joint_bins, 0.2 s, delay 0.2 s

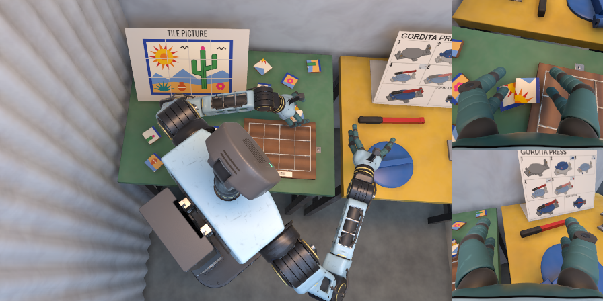R joints 8 33 -26 110 29 -26 95, 582 -121 149, 84 48 -26, 50 -87 0, 112, tips 19 -66 131, 19 66 131, -19 66 131, -19 -66 131. L joints 4 31 -27 119 25 -62 98, 491 114 65, 59 -36 -72, -51 -86 1, 67, tips 19 42 131, 19 -41 131, -19 -41 131, -19 41 131. Torso joints 768. Base. Camera -63 -132 1368, 18 22 -96, 78 -62 0

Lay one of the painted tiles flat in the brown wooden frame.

128 128 128 128 128 128 128 255 128 128 128 128 128 128 128 128 128 128 128 128 128 128 128 128 128 128 128 152 128 128 128 128 128 128 128 128 128 128 128 128 128 128 128 128
